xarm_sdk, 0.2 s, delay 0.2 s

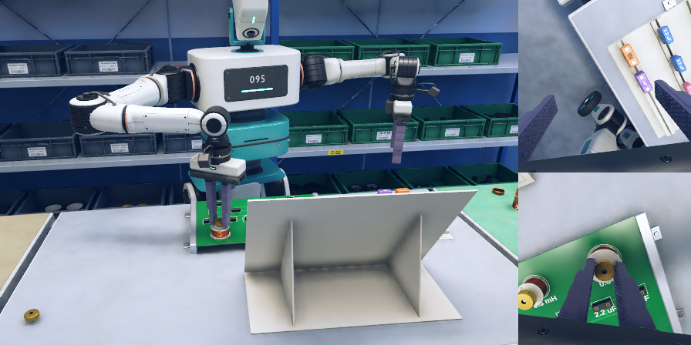R 404 -212 886, 0 0 -100, -71 -70 0, 25. L 330 389 957, 0 0 -100, 80 -60 -1, 128. Base. Camera 1311 -487 1423, -85 36 -40, 39 92 0
right.set_servo_cartesian([404.2, -211.5, 886.4, 179.8, -0.1, -45.6])
right.set_gripper_position(167)
left.set_servo_cartesian([330.0, 389.5, 957.3, -179.7, -0.1, 52.9])
left.set_gripper_position(850)
base.move(0.0, 0.0, 0.0)

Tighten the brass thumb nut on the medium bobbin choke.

right.set_servo_cartesian([403.2, -210.6, 886.5, 179.9, 0.2, -95.6])
right.set_gripper_position(1)
left.set_servo_cartesian([329.9, 389.6, 957.5, -179.7, -0.1, 52.9])
base.move(0.0, 0.1, 0.0)
